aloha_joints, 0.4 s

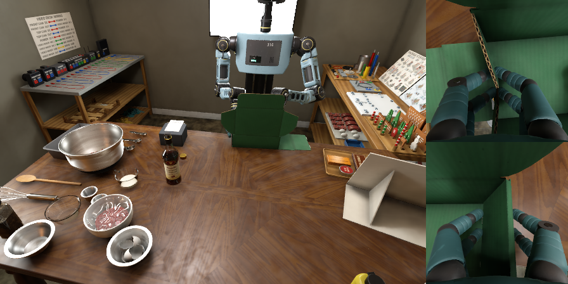R joints 5 2 -24 109 -9 -75 109, 528 -99 930, 64 6 -77, 9 -100 0, 41, tips 19 -29 131, 19 28 131, -19 29 131, -19 -33 131. L joints 27 21 -44 104 20 -94 136, 492 102 917, 33 0 -94, -1 -100 0, 0, tips 20 2 129, 19 -11 129, -19 -6 128, -19 6 128. Torso joints 792. Base. Camera 1548 -12 1581, -81 -16 -56, -19 98 -1
[0.474, 0.360, -0.769, 1.809, 0.351, -1.644, 2.365, 0.00, 0.020, 0.002, 0.129, 0.019, -0.011, 0.129, -0.019, -0.006, 0.128, -0.019, 0.006, 0.128, 0.088, 0.032, -0.410, 1.897, -0.157, -1.301, 1.901, 0.37, 0.019, -0.029, 0.131, 0.019, 0.028, 0.131, -0.019, 0.029, 0.131, -0.019, -0.033, 0.131, 0.792, 0.000, 0.000, 0.000]

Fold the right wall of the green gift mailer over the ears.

[0.474, 0.359, -0.770, 1.803, 0.353, -1.640, 2.363, 0.00, 0.019, -0.021, 0.113, 0.019, 0.026, 0.104, -0.019, 0.023, 0.107, -0.019, -0.023, 0.108, 0.078, 0.037, -0.408, 1.912, -0.155, -1.306, 1.898, 0.37, 0.019, -0.030, 0.131, 0.019, 0.029, 0.131, -0.019, 0.029, 0.130, -0.019, -0.030, 0.131, 0.792, 0.000, 0.000, 0.000]
